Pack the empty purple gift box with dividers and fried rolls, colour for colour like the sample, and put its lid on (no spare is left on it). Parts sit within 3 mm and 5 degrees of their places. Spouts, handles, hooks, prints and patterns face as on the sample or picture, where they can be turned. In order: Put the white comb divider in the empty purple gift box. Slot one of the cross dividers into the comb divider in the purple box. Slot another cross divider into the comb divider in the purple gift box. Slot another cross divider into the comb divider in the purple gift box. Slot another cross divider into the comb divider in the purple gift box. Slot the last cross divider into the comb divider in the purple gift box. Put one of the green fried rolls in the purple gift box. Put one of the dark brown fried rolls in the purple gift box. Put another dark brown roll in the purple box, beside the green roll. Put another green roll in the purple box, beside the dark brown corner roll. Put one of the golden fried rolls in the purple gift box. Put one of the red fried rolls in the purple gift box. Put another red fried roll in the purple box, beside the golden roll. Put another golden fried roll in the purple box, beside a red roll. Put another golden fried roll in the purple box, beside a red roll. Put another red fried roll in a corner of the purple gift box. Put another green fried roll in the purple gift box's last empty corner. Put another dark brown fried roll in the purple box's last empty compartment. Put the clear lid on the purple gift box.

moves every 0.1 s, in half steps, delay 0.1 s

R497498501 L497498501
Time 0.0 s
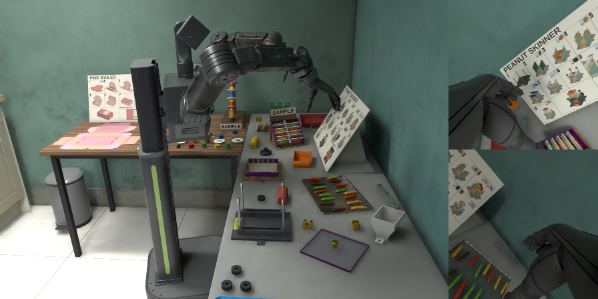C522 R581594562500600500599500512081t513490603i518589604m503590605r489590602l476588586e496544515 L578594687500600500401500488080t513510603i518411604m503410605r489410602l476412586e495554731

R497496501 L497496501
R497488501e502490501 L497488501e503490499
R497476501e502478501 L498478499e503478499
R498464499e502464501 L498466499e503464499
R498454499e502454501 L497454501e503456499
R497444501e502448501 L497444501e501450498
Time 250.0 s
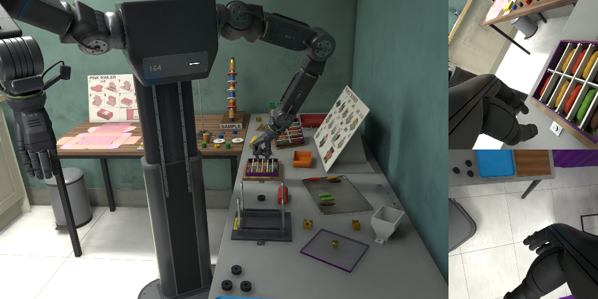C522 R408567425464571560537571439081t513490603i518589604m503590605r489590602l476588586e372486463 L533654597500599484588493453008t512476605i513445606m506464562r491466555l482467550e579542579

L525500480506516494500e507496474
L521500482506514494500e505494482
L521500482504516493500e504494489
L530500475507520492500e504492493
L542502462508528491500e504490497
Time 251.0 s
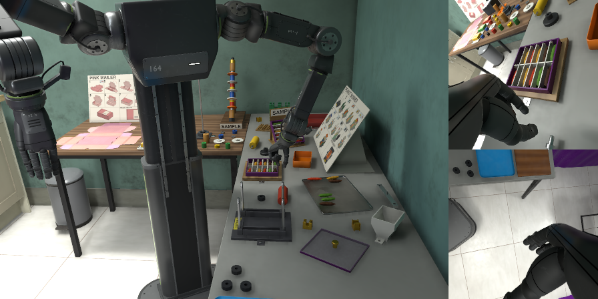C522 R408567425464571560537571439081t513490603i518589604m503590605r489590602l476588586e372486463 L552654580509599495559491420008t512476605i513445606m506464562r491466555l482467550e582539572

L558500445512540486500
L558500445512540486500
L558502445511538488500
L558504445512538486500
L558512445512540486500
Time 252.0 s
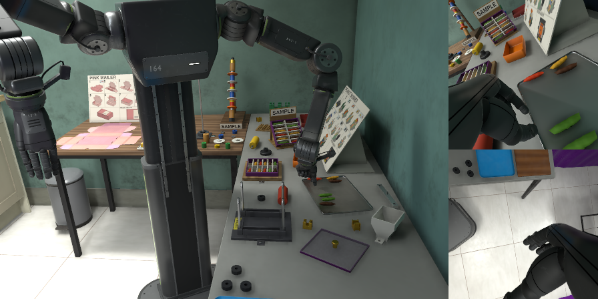C522 R408568425464571560537571439081t513490603i518589604m503590605r489590602l476588586e372486463 L576663559525597502509500400008t512476605i513445606m506464562r491466555l482467550e579551555

hold
L499510502
hold
hold
hold
L512502500500498500500
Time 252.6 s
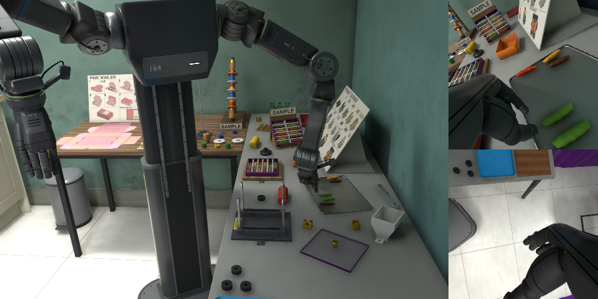C522 R408567425464571560537571439081t513490603i518589604m503590605r489590602l476588586e372486463 L576668558526597502506500400008t512476605i513445606m506464562r491466555l482467550e576557552

L522508498498496499500
L528516495498494499500
L527522497
L518524496499496502500
L507524499
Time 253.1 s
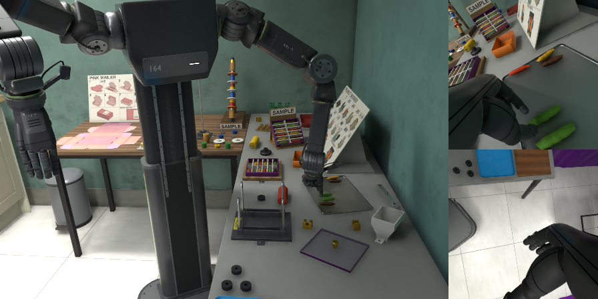C522 R408567425464571560537571439081t513490603i518589604m503590605r489590602l476588586e372486463 L581672557526597503510500400008t512476605i513445606m506464562r491466555l482467550e574559551

L502516501
L499508502
hold
Lt500496500i500504500
Lt500494500i500506500
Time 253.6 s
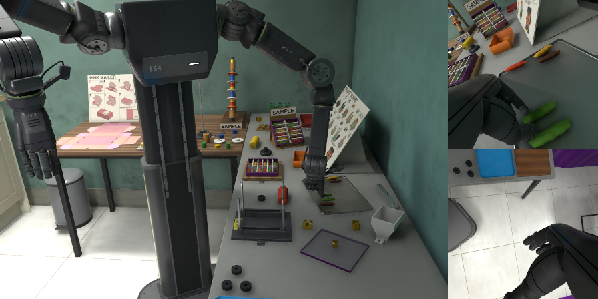C522 R408567425464571560537571439081t513490603i518589604m503590605r489590602l476588586e372486463 L582674557525597502510500401008t512475605i513445606m506464562r491466555l482467550e573561550

Lt500494500i500506500
Lt500494500i501506500
Lt501497499i501504499
Lt501496498i501505498m500500498r500500499l501500499
Lr500500498l501500498
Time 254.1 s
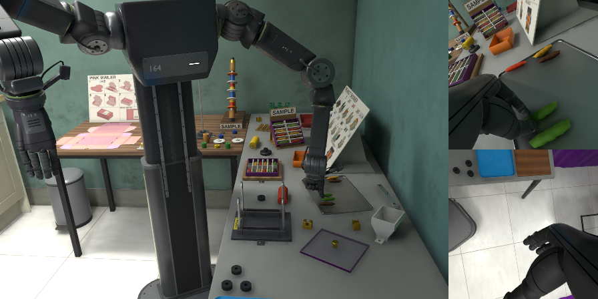C522 R408568425464571561537571440081t513490603i518589604m503590605r489590602l476588586e372486463 L582674557525597502510500401001t513471605i513451606m506464562r491466555l482467550e573561550

Lt500493498i501506498m500500498r500500497
Lm500500498l500500498
hold
hold
L499480502
